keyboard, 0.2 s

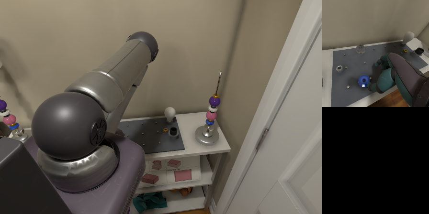R -237 699 591, -35 90 24, 55 0 83, 38, tips 15 10 124, 15 83 125, 6 43 74, -10 40 66, -22 39 60. Base. Camera 765, 0 64 77, 100 0 0

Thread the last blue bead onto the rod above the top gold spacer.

> a13 f6
